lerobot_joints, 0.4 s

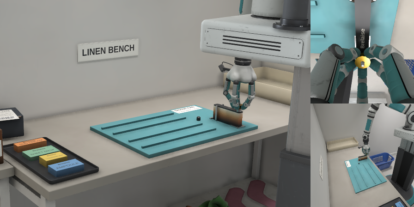R joints 52 56 108 1 15 103, 347 -361 98, 0 1 -100, -92 -40 -1, 23, tips 0 -19 147, 18 -6 147, 12 16 147, -11 16 146, -17 -6 147. Torso joints 860. Camera -512 1264 596, 59 -77 -27, -79 -61 3
{"j1.pos": 51.8, "j2.pos": 56.4, "j3.pos": 108.3, "j4.pos": 1.4, "j5.pos": 15.4, "j6.pos": 103.3, "grip.pos": 15, "thumb_x.pos": 0.0, "thumb_y.pos": -19.2, "thumb_z.pos": 147.0, "index_x.pos": 18.1, "index_y.pos": -5.9, "index_z.pos": 146.7, "middle_x.pos": 11.8, "middle_y.pos": 16.2, "middle_z.pos": 146.9, "ring_x.pos": -11.0, "ring_y.pos": 15.8, "ring_z.pos": 146.5, "little_x.pos": -17.3, "little_y.pos": -5.6, "little_z.pos": 146.6, "t1.pos": 860.0}

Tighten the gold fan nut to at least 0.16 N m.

{"j1.pos": 51.8, "j2.pos": 56.3, "j3.pos": 108.5, "j4.pos": 1.6, "j5.pos": 15.2, "j6.pos": 152.2, "grip.pos": 5, "thumb_x.pos": 0.0, "thumb_y.pos": -11.1, "thumb_z.pos": 143.0, "index_x.pos": 9.0, "index_y.pos": -2.1, "index_z.pos": 141.7, "middle_x.pos": 6.8, "middle_y.pos": 7.2, "middle_z.pos": 141.9, "ring_x.pos": -7.0, "ring_y.pos": 7.8, "ring_z.pos": 141.5, "little_x.pos": -8.6, "little_y.pos": -2.7, "little_z.pos": 142.3, "t1.pos": 860.1}
